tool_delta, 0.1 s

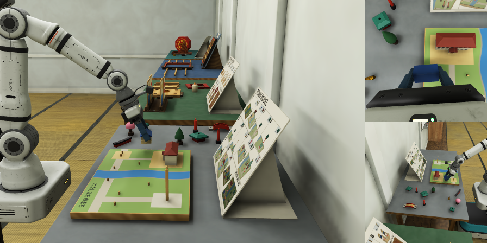R -129 412 1265, 43 90 3, 8 0 -100, 57. Base. Camera 495, 0 28 96, 100 0 0

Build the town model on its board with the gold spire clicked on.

R455521477497500506490 B500500500
